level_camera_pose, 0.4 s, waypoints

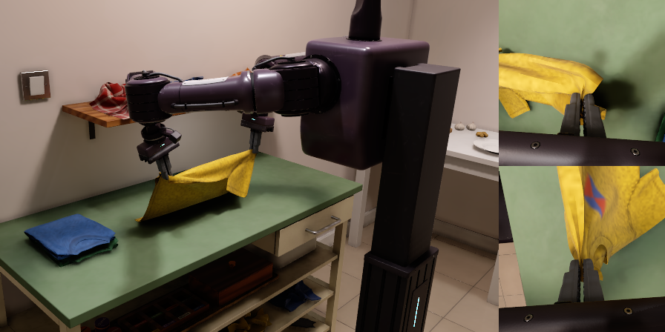R 37 519 1659, -9 99 -10, -73 0 68, 4. L -220 518 1384, 21 95 22, -65 30 -70, 4. Base. Camera 1492, 1 33 94, 100 -4 0
R509630665491599490427500568004 L445630596521595522435530430004 B500500500

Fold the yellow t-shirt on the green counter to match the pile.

R514618660493599492427500568001 L450618591519596520434528430003
